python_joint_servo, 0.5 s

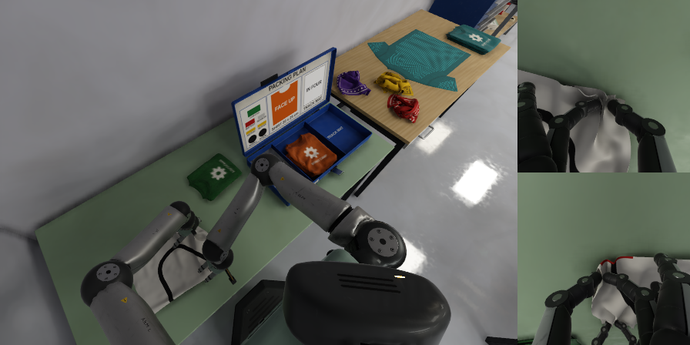R joints 86 0 -115 107 -68 -22 106, 391 50 37, 19 5 -98, 0 100 5, 0, tips 0 -12 144, 23 78 145, 0 6 144, -23 78 145. L joints 89 11 -121 79 -55 -8 -110, 598 62 17, 22 1 -98, 0 -100 -1, 8, tips 0 14 143, 23 -95 135, 0 -12 145, -23 -95 135. Torso joints 776. Base. Camera 163 70 1053, 38 -36 -85, -66 -75 3
right.servo_j([1.504, 0.006, -2.002, 1.867, -1.180, -0.386, 1.843])
right.gripper.move(0.000)
right.move_thumb(0.000, -0.012, 0.144)
right.move_index(0.023, 0.078, 0.145)
right.move_middle(0.000, 0.006, 0.144)
right.move_ring(-0.023, 0.078, 0.145)
left.servo_j([1.549, 0.187, -2.119, 1.384, -0.954, -0.134, -1.919])
left.gripper.move(0.008)
left.move_thumb(0.000, 0.014, 0.143)
left.move_index(0.023, -0.095, 0.135)
left.move_middle(0.000, -0.012, 0.145)
left.move_ring(-0.023, -0.095, 0.135)
torso.move(0.776)
base.move(0.000, 0.000, 0.000)

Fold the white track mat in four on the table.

right.move_thumb(0.000, -0.006, 0.141)
right.move_middle(0.000, 0.001, 0.142)
left.servo_j([1.545, 0.185, -2.122, 1.381, -0.956, -0.135, -1.919])
left.gripper.move(0.000)
left.move_thumb(0.000, 0.000, 0.137)
left.move_index(0.023, -0.089, 0.139)
left.move_middle(0.000, 0.009, 0.135)
left.move_ring(-0.023, -0.088, 0.140)
